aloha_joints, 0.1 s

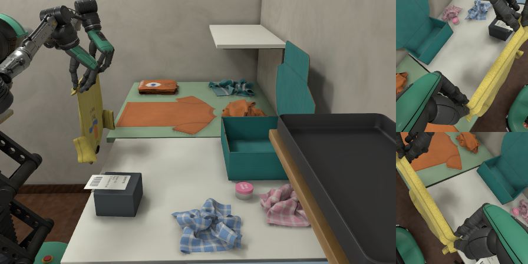R joints 91 40 -65 121 86 -93 55, 373 -33 1096, -31 -1 -95, 85 43 -29, 0, tips 14 37 125, 22 52 126, 3 52 126, -12 47 122, -28 49 110. L joints 75 67 -47 127 93 -93 35, 372 185 1096, -31 0 -95, -86 42 28, 0, tips 14 -41 125, 22 -52 126, 5 -51 126, -12 -47 122, -28 -49 109. Torso joints 276. Base. Camera 718 -1148 1418, 2 92 -40, 100 -2 0
[1.314, 1.166, -0.816, 2.213, 1.622, -1.628, 0.610, 0.00, 0.014, -0.041, 0.125, 0.022, -0.052, 0.126, 0.005, -0.051, 0.126, -0.012, -0.047, 0.122, -0.028, -0.049, 0.109, 1.581, 0.700, -1.133, 2.109, 1.495, -1.626, 0.969, 0.00, 0.014, 0.037, 0.125, 0.022, 0.052, 0.126, 0.003, 0.052, 0.126, -0.012, 0.047, 0.122, -0.028, 0.049, 0.110, 0.276, 0.000, 0.000, 0.000]

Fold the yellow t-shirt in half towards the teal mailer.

[1.261, 1.198, -0.832, 2.232, 1.596, -1.576, 0.593, 0.00, 0.020, -0.080, 0.102, 0.019, -0.027, 0.114, 0.005, -0.040, 0.119, -0.012, -0.047, 0.122, -0.028, -0.049, 0.109, 1.544, 0.705, -1.159, 2.119, 1.457, -1.600, 0.968, 0.01, 0.020, 0.079, 0.102, 0.018, 0.026, 0.113, 0.005, 0.038, 0.119, -0.012, 0.047, 0.122, -0.028, 0.049, 0.110, 0.276, 0.000, 0.000, 0.000]
